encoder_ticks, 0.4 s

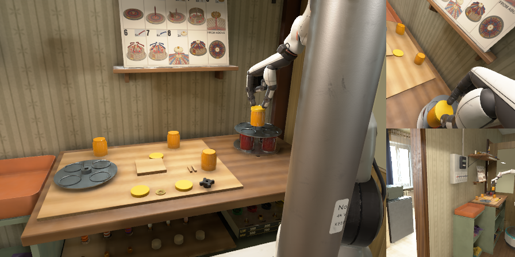R joints 32 17 85 16 71 -90, 642 -212 218, 1 0 -100, 90 43 1, 13, tips 21 43 177, 22 92 179, 9 64 89, -14 61 79, -31 60 72. Torso joints 469. Base. Camera -219 321 443, 90 -28 -32, -30 -96 1
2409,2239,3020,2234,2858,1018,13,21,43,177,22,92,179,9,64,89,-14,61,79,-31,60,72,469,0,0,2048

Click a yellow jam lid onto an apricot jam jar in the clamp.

2464,2386,2797,2177,2962,1005,0,24,65,170,25,70,172,9,63,90,-15,61,79,-31,60,72,469,0,0,2048
